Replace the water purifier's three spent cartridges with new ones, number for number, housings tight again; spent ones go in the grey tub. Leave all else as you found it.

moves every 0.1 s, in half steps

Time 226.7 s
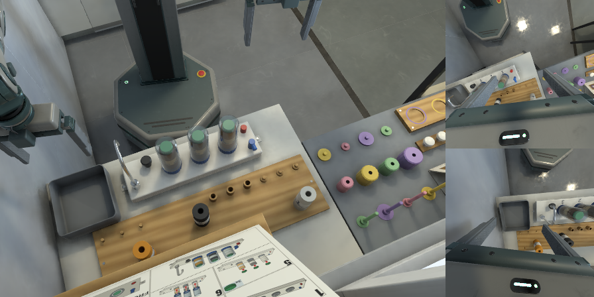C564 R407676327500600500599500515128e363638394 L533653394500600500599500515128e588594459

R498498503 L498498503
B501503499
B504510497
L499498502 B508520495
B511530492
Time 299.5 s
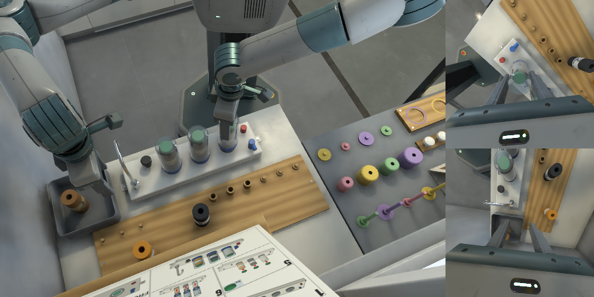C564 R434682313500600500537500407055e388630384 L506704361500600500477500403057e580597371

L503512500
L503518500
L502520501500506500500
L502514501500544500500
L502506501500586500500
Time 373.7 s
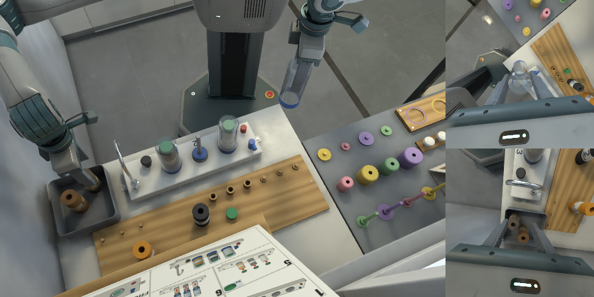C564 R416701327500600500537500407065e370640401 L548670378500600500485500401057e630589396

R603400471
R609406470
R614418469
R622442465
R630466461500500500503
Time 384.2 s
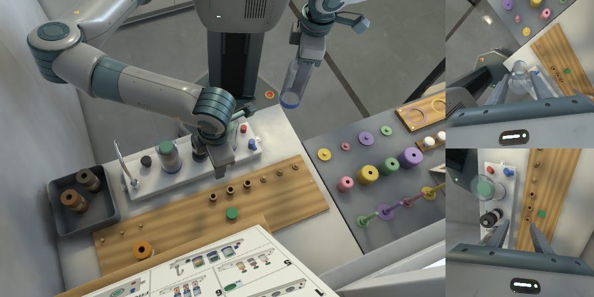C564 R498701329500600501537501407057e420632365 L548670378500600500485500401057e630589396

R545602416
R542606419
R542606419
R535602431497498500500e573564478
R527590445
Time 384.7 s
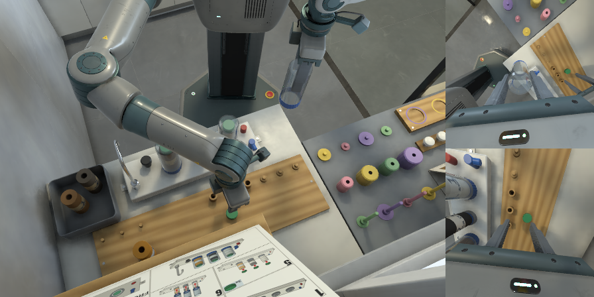C564 R506721313500600501537501407057e435645359 L548670378500600500485500401057e630589397

R518568466
R508540483
hold
R500506500
hold
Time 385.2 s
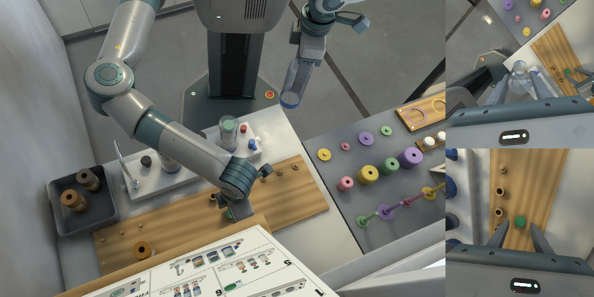C564 R509730309500600500538500407057e440650358 L548670378500600500485500401057e630589397

hold
hold
R500514503
R500530503500502497500
R500542503
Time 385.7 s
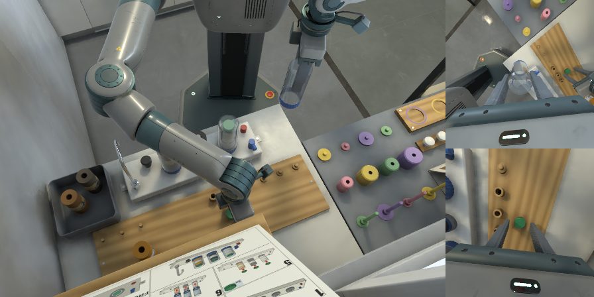C564 R509733309500600500537500407057e440651357 L548670378500600500485500401057e630589397

R499542502
R499530502
R499516502500500500500
hold
R500500503500500500468
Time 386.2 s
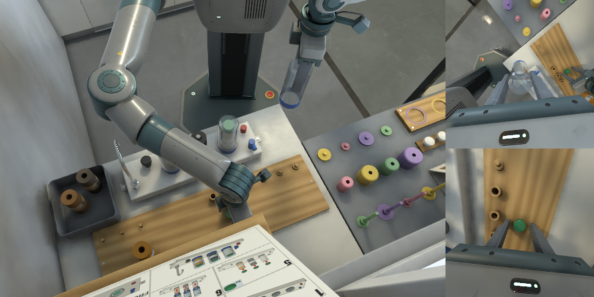C564 R509738309501600500537500407055e440655357 L548670378500600500485500401057e630589397

hold
hold
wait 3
R495468506
R492438514
R482406534e467440507
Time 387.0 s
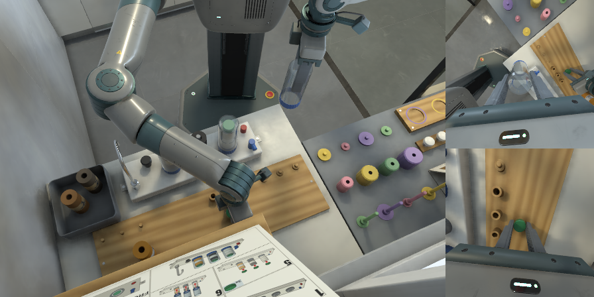C564 R509735309501600500537500407033e439654358 L548670378500600500485500401057e630589397

R471390554
R461386574
R455388584
R451392591
R449392592
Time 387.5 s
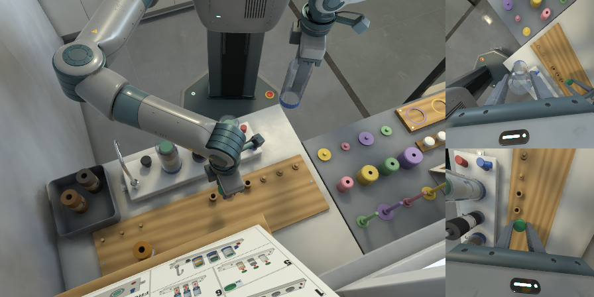C564 R502714322501600499537498407033e426640362 L548670378500600500485500401057e630589397

R449394597e428434538
R447400598
R442424609
R440450615
R442476609
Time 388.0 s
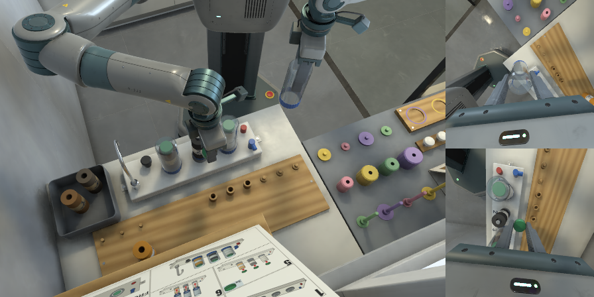C564 R491697341501600499537498407033e410629370 L548670378500600500485500401057e630589396

R449488592
R467496563
hold
hold
hold
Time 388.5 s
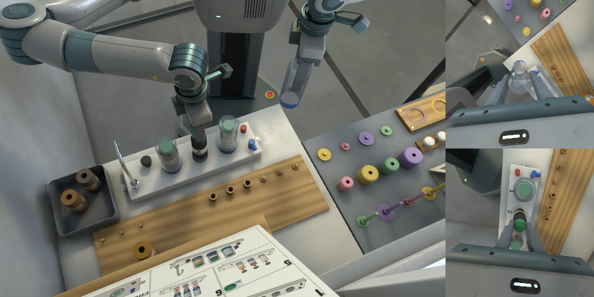C564 R485696353501600500537499407033e402628374 L548670378500600500485500401057e630589396

hold
hold
R500510503499500502500
R500524503
R500530503
R502530501
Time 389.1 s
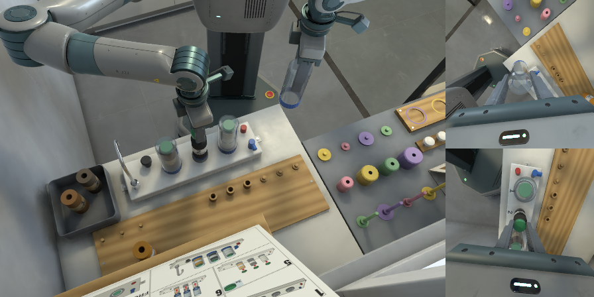C564 R485699353500600500537500407033e403629374 L548670378500600500485500401057e630589396

R500526500
R500524503
hold
hold
R499502502
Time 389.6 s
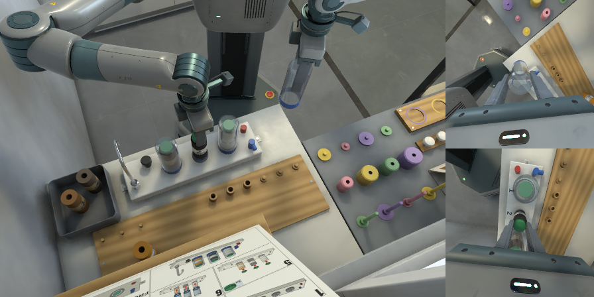C564 R485703353500600500537500407033e403632373 L548670378500600500485500401057e630589396

hold
hold
R499502502500500500519
hold
hold
hold
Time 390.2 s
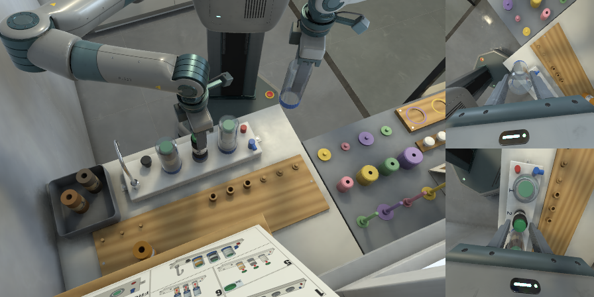C564 R485703353500600500537500407052e402632373 L548670378500600500485500401057e630589396

R497482500
R492454497e498472509
R474432485 L487498497
R444424465 L461496488
R415434447500500500503 L428496475
